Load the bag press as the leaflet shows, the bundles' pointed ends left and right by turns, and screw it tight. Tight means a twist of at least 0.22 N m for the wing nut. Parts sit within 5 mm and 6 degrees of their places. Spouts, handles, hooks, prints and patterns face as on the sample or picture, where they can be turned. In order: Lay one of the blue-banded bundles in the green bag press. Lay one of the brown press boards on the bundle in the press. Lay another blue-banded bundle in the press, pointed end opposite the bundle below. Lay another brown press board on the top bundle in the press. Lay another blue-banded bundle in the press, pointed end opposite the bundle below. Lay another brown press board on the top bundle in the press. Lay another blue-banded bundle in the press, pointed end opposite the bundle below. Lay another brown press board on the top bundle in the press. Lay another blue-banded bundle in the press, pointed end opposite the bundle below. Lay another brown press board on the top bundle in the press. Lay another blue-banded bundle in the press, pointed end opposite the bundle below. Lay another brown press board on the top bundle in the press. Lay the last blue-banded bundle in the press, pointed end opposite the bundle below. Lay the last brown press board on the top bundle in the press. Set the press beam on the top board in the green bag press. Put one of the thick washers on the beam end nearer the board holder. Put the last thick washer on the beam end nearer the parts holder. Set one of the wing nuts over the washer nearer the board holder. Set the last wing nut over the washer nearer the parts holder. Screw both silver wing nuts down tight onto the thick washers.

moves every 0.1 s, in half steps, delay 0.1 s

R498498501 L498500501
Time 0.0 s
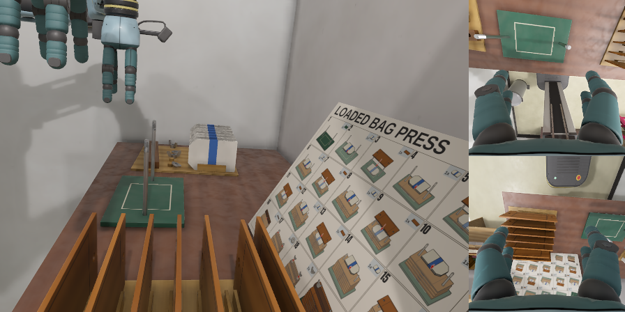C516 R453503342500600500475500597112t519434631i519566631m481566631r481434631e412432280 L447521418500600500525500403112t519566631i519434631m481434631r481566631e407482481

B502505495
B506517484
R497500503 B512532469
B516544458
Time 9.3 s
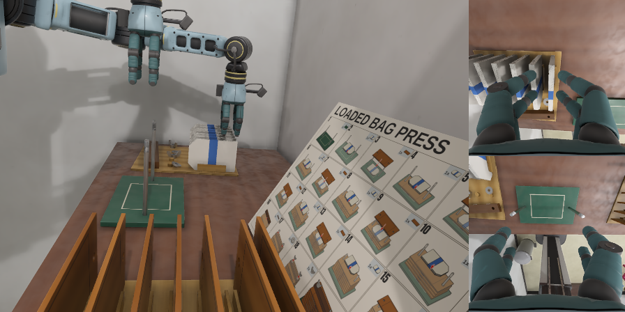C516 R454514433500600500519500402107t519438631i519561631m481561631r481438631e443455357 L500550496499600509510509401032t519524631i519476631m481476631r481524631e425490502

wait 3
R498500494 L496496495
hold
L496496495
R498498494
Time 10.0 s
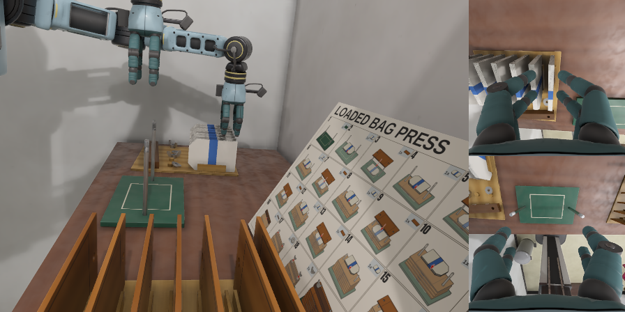C516 R455514432500600500519500402107t519438631i519561631m481561631r481438631e443455356 L500550495499600509510509401032t519524631i519476631m481476631r481524631e425490502

hold
R497498497
hold
Lt500495500i500505500m500505500r500495500
L497502497502498499500
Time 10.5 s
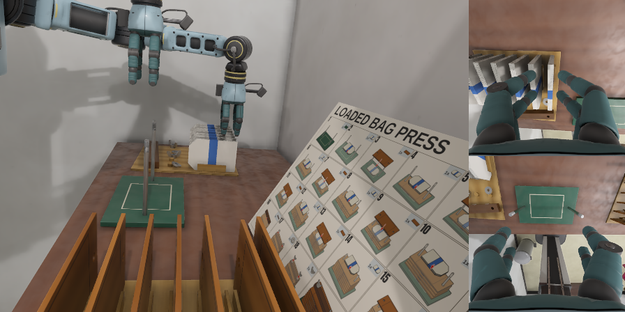C516 R454514432500600500519500402107t519438631i519561631m481561631r481438631e443455356 L500550495499600509510509401032t519524631i519476631m481476631r481524631e425490502

L496508493t500498500i500502500m500502500r500498500
L495514491503498501500t500494498i500510497m500510497r500490497
L495518489t500499500i500502500m500502500r500498500
L495518489503500501500t500495498i500509497m500509497r500491497
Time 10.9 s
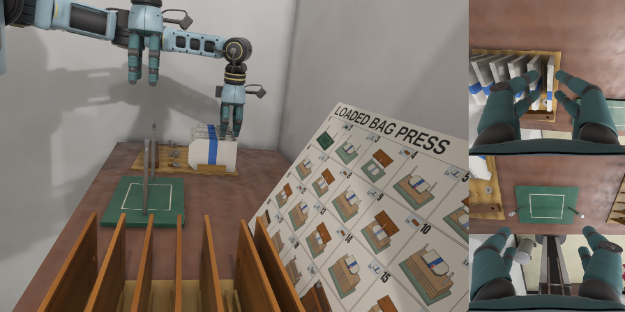C516 R454514432500600500519500402107t519438631i519561631m481561631r481438631e443455356 L500551495499599510511510401020t519518630i519483631m481483631r481517630e425490501

L494522494t500501501i500498501m500498501r500502501
L494530495
L495538497
L497536497
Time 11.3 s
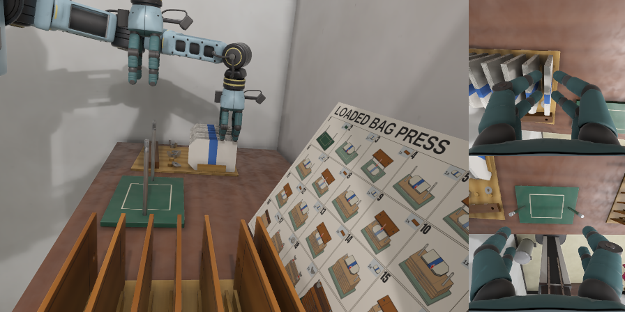C516 R454514432500600500519500402107t519438631i519561631m481561631r481438631e443455356 L500555494498599511511511401019t519518631i519483631m481483631r481517631e425492501

L497528499
Li500499500m500499500r500501500
hold
hold
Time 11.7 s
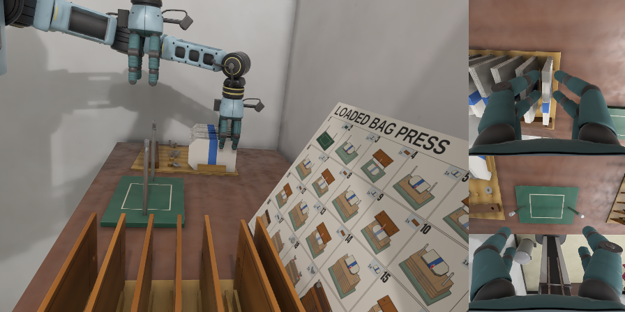C516 R454514432500600500519500402107t519438631i519561631m481561631r481438631e443455356 L500560494498599511511511401020t519518631i519482631m481482631r481518631e425494500

hold
L497498499t500495500i500505500m500505500r500495500
L498498501
Lt500495500i500505500m500505500r500495500
Lt500495500i500505500m500505500r500495500
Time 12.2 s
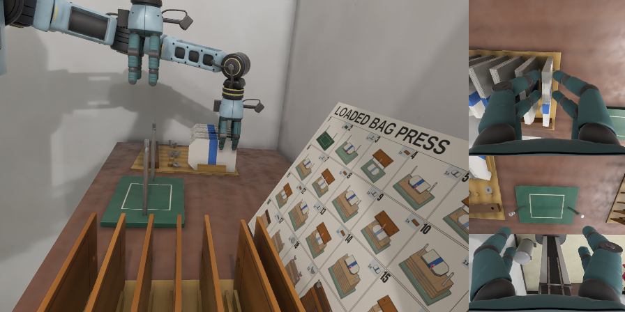C516 R454514432500600500519500402107t519438631i519561631m481561631r481438631e443455356 L500560494498599511511511401013t519514631i519485631m481485631r481515631e425494500

Lt500495500i500505500m500505500r500495500
Lt500499500i500505500m500505500r500495500
Lt500494497i500509496m500509496r500491496
L497496499t500482490i500527484m500527484r500474484
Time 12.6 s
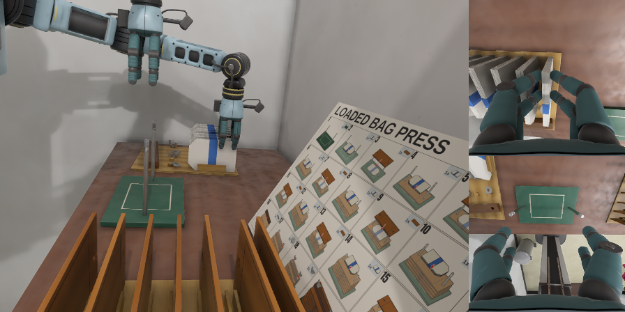C516 R454514432500600500519500402107t519438631i519561631m481561631r481438631e443455356 L500560494498599511511511401009t519512632i519488632m481488632r481512632e425494500

L497486499t500472482i500539470m500539470r500461470
L497468499t500470480i500542465m500542465r500458465
L497434497i500541466m500541466r500459466
L496402495497498499500t500472482
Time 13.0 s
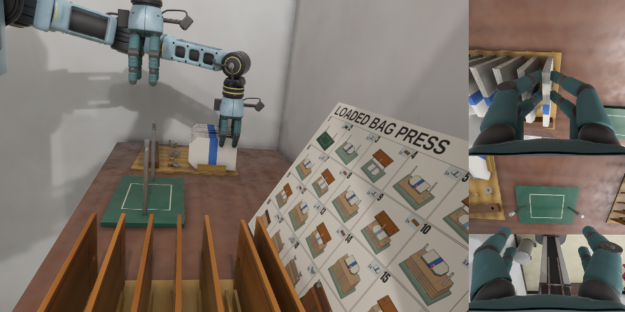C516 R455514432500600500519500402107t519438631i519561631m481561631r481438631e443455356 L500558494498599511511511401004t519510630i519490631m481490631r481510630e425492501

L495374491487498498500
L492366481472496496500
L487370466461496495500
L485386450452496494500
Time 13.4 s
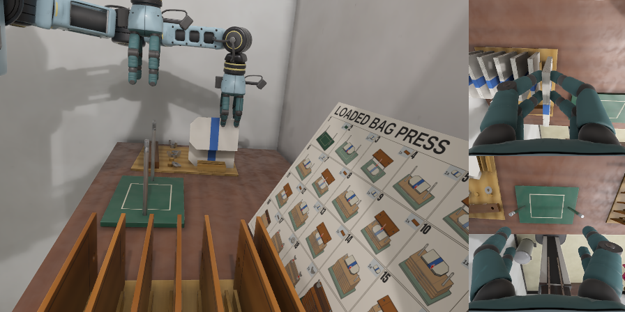C516 R454514432500600500519500402107t519438631i519561631m481561631r481438631e443455356 L499539493500600503513503401004t519510630i519490631m481490631r481510630e423486504

L481418433448496495500
R499500496 L477454419448496493500
R506500492506500500500 L475480413446496494500
R517500486513500502500 L474494410446496494500
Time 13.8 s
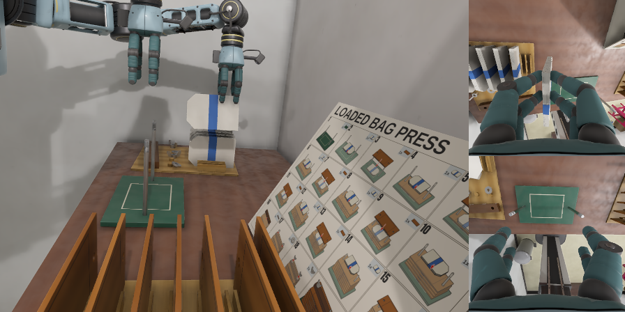C516 R455514432500600500519500402107t519438631i519561631m481561631r481438631e443455356 L497526482504597476514475404004t519510630i519490631m481490631r481510630e419486509

R544504474526500504500 L476500409446496494500
R570506462538500507500 L475502407446496494500
R588508452547500509500 L475502407446496494500
R591508449547500510500 L475502407446496494500
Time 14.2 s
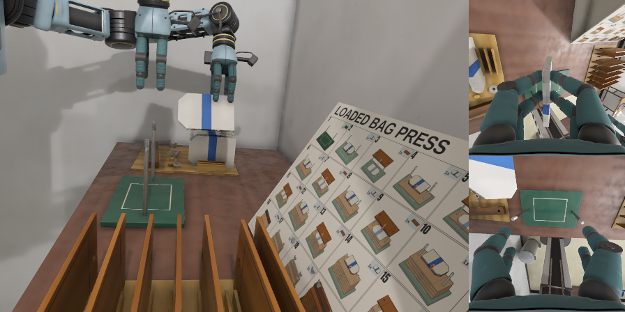C516 R462515429497599515519515403107t519438631i519561631m481561631r481438631e446460343 L493526467508586449515448416004t519510630i519490631m481490631r481510630e414492512

R573508458540500506500 L476502409446496494500e471536513
R546508473528502504500 L474502410446496494500e472536511
R520514492 L476502415446496494500
R506528505506500500500 L478502421445496492500
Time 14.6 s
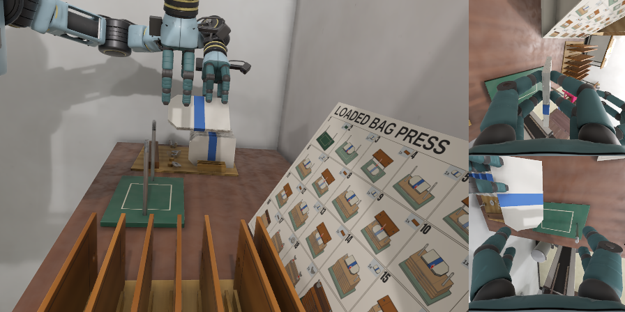C516 R473516423493593535517536408107t519438631i519561631m481561631r481438631e448467333 L490526452512567427514426434004t519510630i519490631m481490631r481510630e409497514

R497548516e505518515 L482502436448496493500
R494562523 L488504454454496493500
R493560523 L491502471468496497500
R493548517
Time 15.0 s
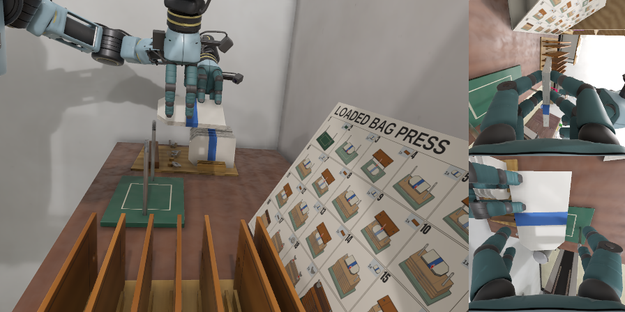C516 R474524426493593537518537409107t519438631i519561631m481561631r481438631e448471335 L487526442516544412512410457004t519510630i519490631m481490631r481510630e405504515

R494528508
L497500497497500499500
L497500497
R497500499
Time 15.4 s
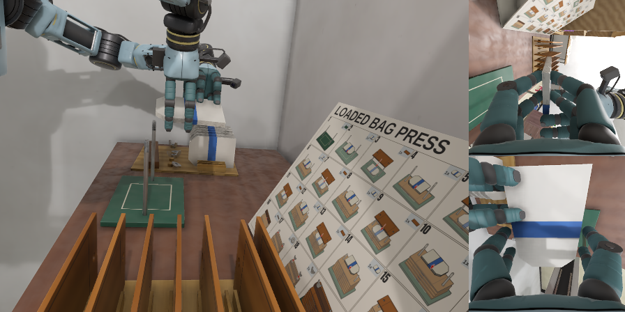C516 R473529428493593537518537409107t519438631i519561631m481561631r481438631e449472336 L487526441517540410512408462004t519510630i519490631m481490631r481510630e405505515

hold
hold
hold
R497496497498500501500
R499494496495498504500
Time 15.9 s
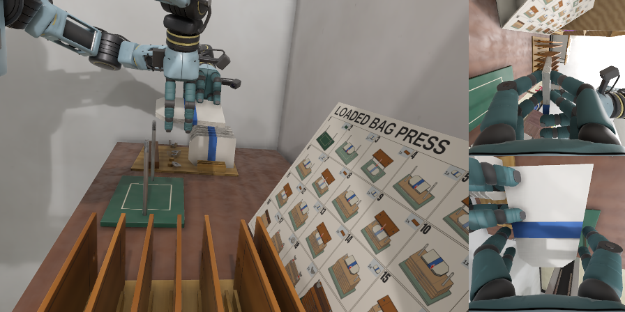C516 R473529428493593536517537409107t519438631i519561631m481561631r481438631e449472336 L487526441517540410511408462004t519510630i519490631m481490631r481510630e405505515

R499492496493496504500
R499494496493496504500
R499496496494496502500
hold
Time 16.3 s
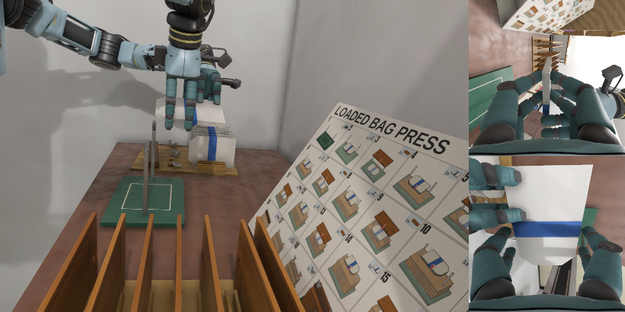C516 R473528428490594533518534408107t519438631i519561631m481561631r481438631e449472339 L487526441517540410511408462004t519510630i519490631m481490631r481510630e405505515

Lt500473483i500541465m500541465
hold
hold
Rt500512500i500488500m500488500r500513500
hold
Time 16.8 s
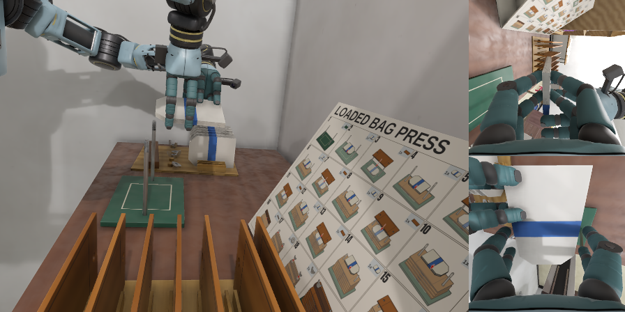C516 R473528428490594532519533408103t519440631i519560631m481560631r481440631e449472339 L487526441517540410511408462004t519510630i519490630m481490630r481510630e405505515

Rt500512500i500488500m500488500r500512500
Rt500500501i500498501m500498501r500502501
Rt500502501i500494502m500494502r500505502
hold
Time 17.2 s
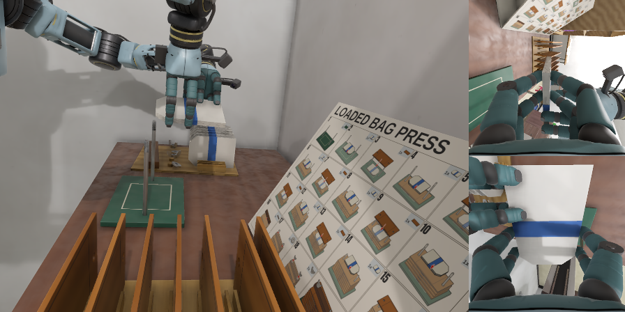C516 R473528428490594532519533408091t519447632i519553631m481553631r481447631e449472339 L487526441517540410512408462004t519510630i519490630m481490630r481510630e405505515

Rt500506500i500492501m500492501r500508501
hold
hold
hold
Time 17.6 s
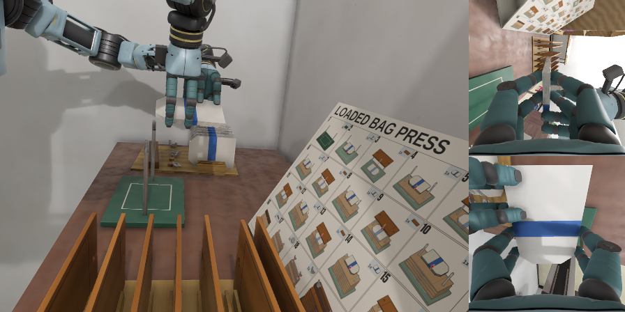C516 R473528428490594532519533408089t519448631i519552632m481552632r481448632e449472339 L487526441517540410512408462004t519510630i519490630m481490630r481510630e405505515

hold
Lt500485493i500524486m500524486r500476486
L497500499t500499500i500499500m500501500r500501500
Lt500502500i500498500m500498500r500502500
Lt500504500i500496500m500496500r500504500
Lt500511500i500490500m500489500r500510500
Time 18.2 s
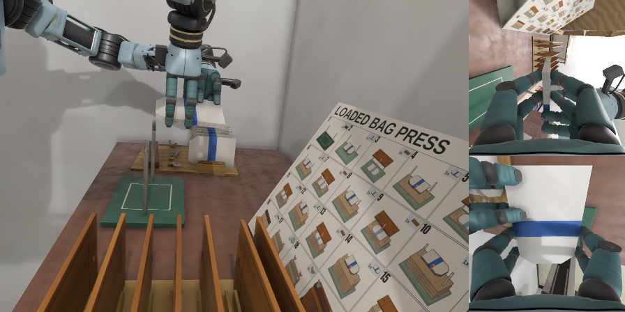C516 R473528428490594532519533408089t519448631i519553632m481553632r481448632e449472339 L487526441517540410511408462009t519512630i519487631m481488631r481513631e405505515

L497500499t500524500i500477499m500476499r500523499
L497502499t500519501i500481500m500481500r500519500
L498502501t500511500i500488500r500512500
L495500506m500496500
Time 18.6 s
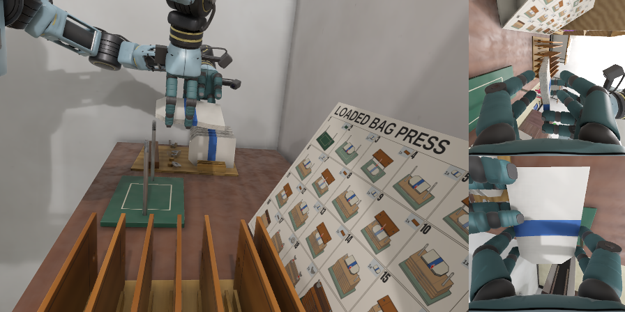C516 R473528428490594532519533408088t519448631i519553632m481552632r481448632e449472339 L487527441517540410511408462048t519532631i519469631m481469631r481531631e405505515

L494494514
L490484536
R495498497500496500500 L484474557504502501500
R491498499499486496500 L476472572515504502500
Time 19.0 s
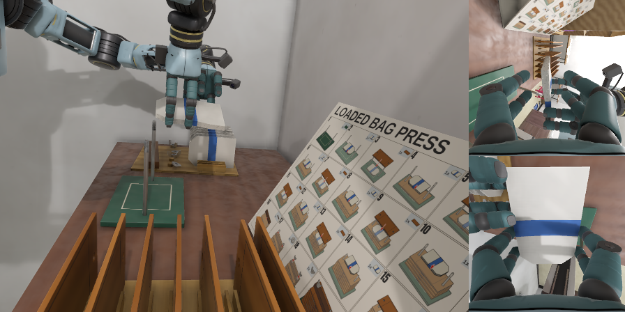C516 R473528428490594532519533408088t519448631i519553632m481552632r481448632e449472339 L486526445517540410512408462050t519533631i519467631m481467631r481533631e403504516

R489498497496472493500 L468474579528508502500
R485498498495460491500 L460478588538512501500
R482498497495454489500 L453482596545514503500
R480498498495452489500 L449482604549514502500
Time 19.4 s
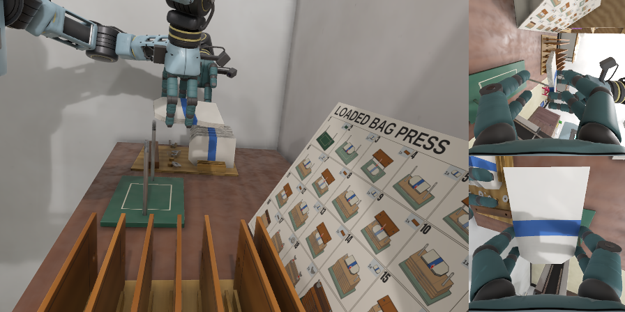C516 R472528427488595528534531411088t519448631i519553632m481552632r481448632e449472341 L482522458513552416510415448050t519533631i519467631m481467631r481533631e399497520

R480498498495450489500 L445482607551514503500
R480498498495450489500e498492521 L445482607551516503500
R480498496495450489500 L445482607551516503500
R480498496495452489500 L445482607551516503500
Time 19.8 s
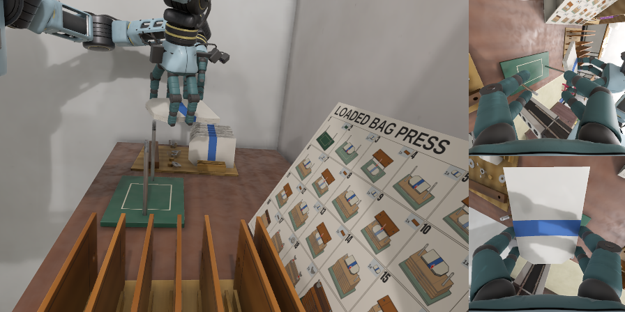C516 R469528427487597522559525423088t519448631i519553632m481552632r481448632e449471344 L473520476506573432506432427050t519533631i519467631m481467631r481533631e394491524

R480498496495452489500 L446482603551516503500
R480498498495452489500 L452484588547514504500
R480498498495450489500 L463486568541512504500
R479498498495450489500 L476490543528508502500
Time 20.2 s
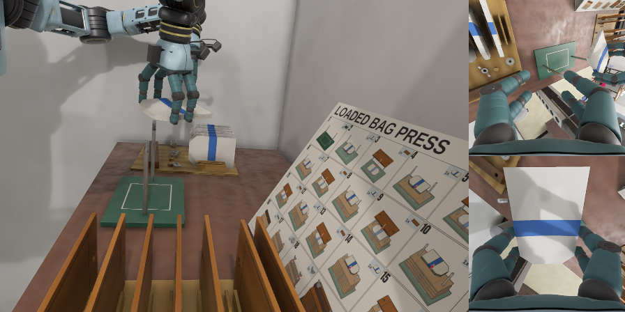C516 R466528427488598515579519442088t519448631i519553632m481552632r481448632e449471346 L465518493501589454500454411050t519533631i519467631m481467631r481533631e390487525

R480500498495450489500 Le501486502
R480508498495450489500
R480522498495452489500
R478548496493452490500
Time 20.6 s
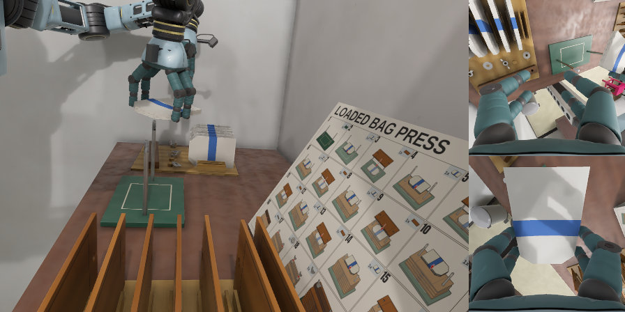C516 R463528427491599509593512466088t519448631i519553632m481552632r481448632e448471348 L463517497499592462498462408050t519533631i519467631m481467631r481533631e389485525

R478574496493452490500e502522518
R480594498495450489500
R482606497495450489500
R487610498495454489500
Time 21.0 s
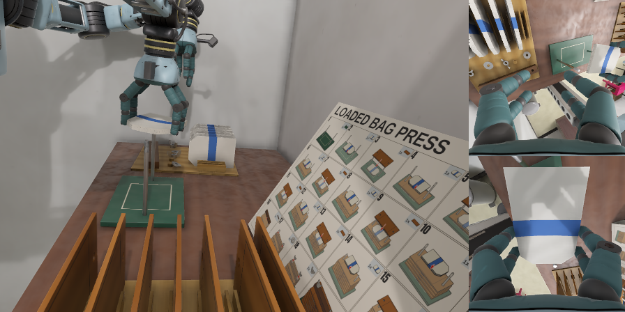C516 R460540427495600503600505492088t519448631i519552632m481552632r481448632e449475351 L463517497499592462498462408050t519533631i519467631m481467631r481533631e389484525

R491606497497458490500
R493586498498470492500
R495560497
R497534497
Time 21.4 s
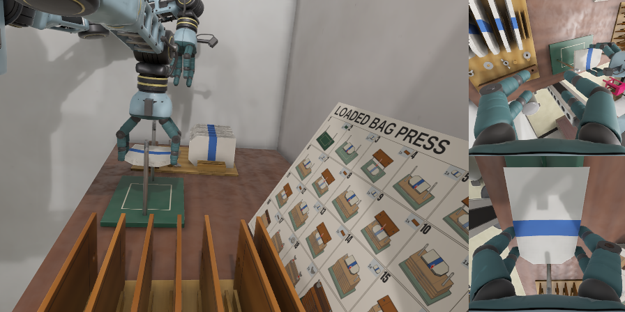C516 R459557427499600500599501514088t519448631i519552632m481552632r481448632e449482354 L463517497499593462498462408050t519533631i519467631m481467631r481533631e389484525

hold
hold
hold
hold
